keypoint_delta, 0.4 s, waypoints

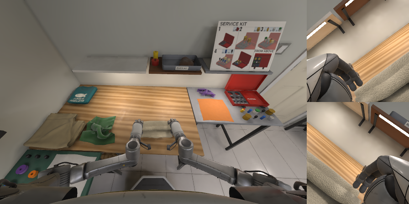R 129 702 372, -7 88 48, -13 -48 87, 41, tips 14 22 134, 25 79 135, 6 79 135, -11 79 131. L -93 700 366, 0 88 48, 0 48 -88, 41, tips 14 -22 134, 25 -80 135, 6 -79 135, -11 -79 131. Base. Head 0 48. Camera 737, 0 75 67, 100 0 0

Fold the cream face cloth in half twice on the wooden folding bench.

R500497498499498505500503497t500500500i500500500m500500500r500501500 L500498498500497504500502496t500500500i500500500m500500500r500500500 B500500500
